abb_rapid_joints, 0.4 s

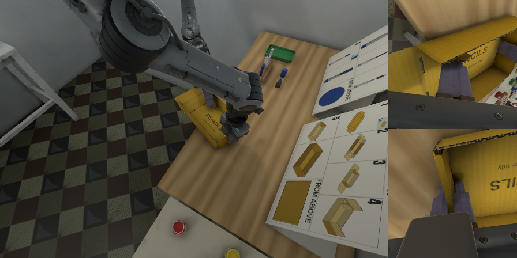R joints 48 6 -95 42 -52 -20 -124, 453 -83 818, 0 0 -100, -91 42 0, 11. L joints -9 22 -54 86 11 -26 -76, 307 27 833, 52 -38 -77, 61 -46 64, 0. Torso joints 660. Base. Camera 530 -448 1445, -30 45 -84, 86 50 -4
T_ROB_R: MoveAbsJ [48.2,5.8,-94.7,42.3,-52.0,-20.5,-124.1], vmax, fine, tool0;
T_ROB_R: g_MoveTo 10.7;
T_ROB_L: MoveAbsJ [-9.1,21.8,-54.5,86.5,10.5,-25.6,-75.7], vmax, fine, tool0;
T_ROB_L: g_MoveTo 0.0;
Set_torso [659.8];
Set_base [0.0,0.0,0.0];

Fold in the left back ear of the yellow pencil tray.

T_ROB_R: MoveAbsJ [47.9,5.7,-94.8,41.9,-51.6,-20.5,-124.1], vmax, fine, tool0;
T_ROB_R: g_MoveTo 9.3;
T_ROB_L: MoveAbsJ [-11.2,22.7,-55.4,94.9,13.5,-31.8,-78.4], vmax, fine, tool0;
T_ROB_L: g_MoveTo 0.3;
Set_base [0.2,0.1,0.0];
